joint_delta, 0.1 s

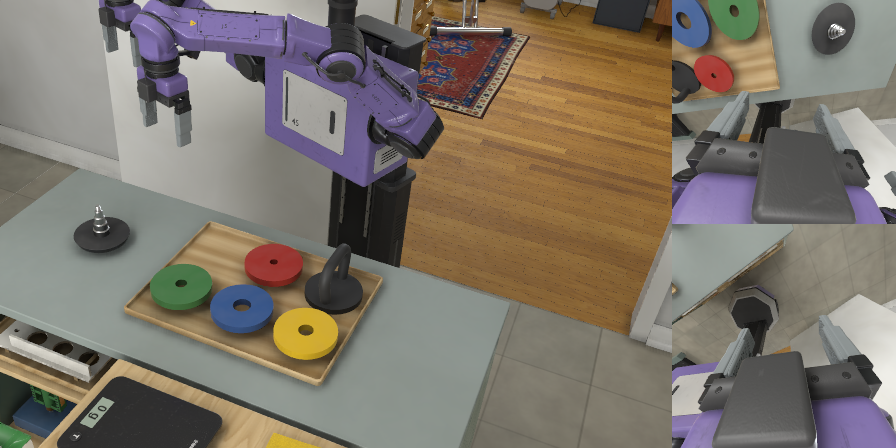R joints 170 75 47 109 11 -162 106, 365 -381 281, 0 0 -100, 0 -100 0, 94. L joints 142 -9 47 52 17 -116 81, 515 -35 286, 0 0 -100, 0 -100 0, 94. Torso joints 697. Base. Camera 1281 1044 1040, -62 -51 -60, -67 74 6

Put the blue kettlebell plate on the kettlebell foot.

R515503490505510492509500 L508504502512498506500500 B528500500
